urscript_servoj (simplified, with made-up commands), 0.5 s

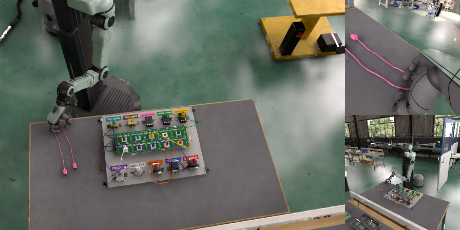R joints 95 9 119 2 -86 31, 74 -549 805, 33 -18 -93, -48 -88 0, 15, tips 22 32 129, 23 81 131, 8 52 89, -13 48 80. Torso joints 513. Base. Camera 902 -1220 2754, -13 47 -87, 92 39 8
servoj([1.6662, 0.1527, 2.0789, 0.0350, -1.4934, 0.5475])
rq_move(221)
set_thumb([0.022, 0.032, 0.129])
set_index([0.023, 0.081, 0.131])
set_middle([0.008, 0.052, 0.089])
set_ring([-0.013, 0.048, 0.080])
set_torso([0.513])
set_base([0.000, 0.000, 0.0000])

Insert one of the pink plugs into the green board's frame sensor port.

servoj([1.6664, 0.2437, 2.1636, 0.0352, -1.6689, 0.5535])
rq_move(220)
set_index([0.023, 0.080, 0.131])
set_middle([0.008, 0.053, 0.089])
